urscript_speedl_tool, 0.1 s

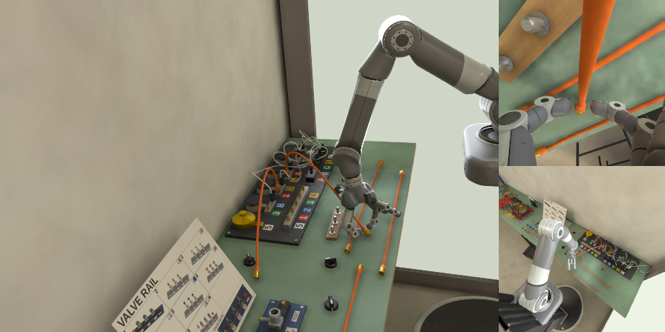R 270 1004 1389, 16 97 -17, 85 -5 52, 26, tips 0 -27 158, 30 124 157, 0 23 160, -30 125 157. Base. Camera 1019, -6 46 89, 99 12 0

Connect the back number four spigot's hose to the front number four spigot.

speedl(in_tool([-0.005, 0.000, 0.001, 0.00, 0.00, 0.00]), a=5)
rq_move(224)
set_thumb([0.000, 0.019, -0.008])
set_index([0.000, 0.000, 0.000])
set_middle([0.000, -0.014, 0.000])
set_ring([0.000, 0.000, 0.000])
set_base([0.000, 0.000, 0.00])
